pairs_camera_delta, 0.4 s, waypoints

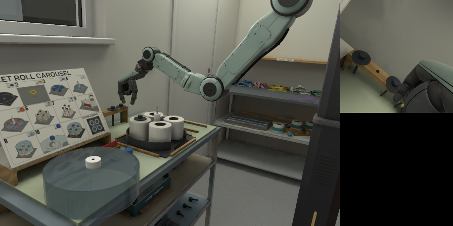R -209 -62 1298, -3 96 27, -89 -15 43, 16, tips 19 31 149, 20 81 150, 8 52 89, -13 48 80. Base. Camera 1342, 5 -96 -27

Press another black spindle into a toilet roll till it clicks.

position x=-50 y=-9 z=+96 rotation rx=+0.6 ry=+3.7 rz=+1.6 grip=+1 thumb thumb_x=+0 thumb_y=+0 thumb_z=+0 index index_x=+0 index_y=+0 index_z=+0 middle middle_x=+0 middle_y=+0 middle_z=+0 ring ring_x=+0 ring_y=+0 ring_z=-1 | base forward=+0 left=+0 turn_left=+0.0
